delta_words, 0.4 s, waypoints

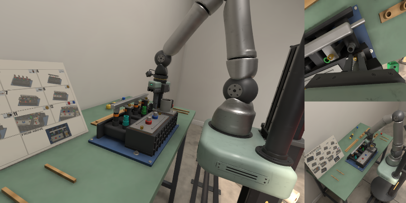R 46 205 705, 0 100 0, 69 0 72, 15. Base. Camera 311, 3 26 97, 99 -12 0

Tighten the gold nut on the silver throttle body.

R left 2 near 2 ccw 46 B500500500
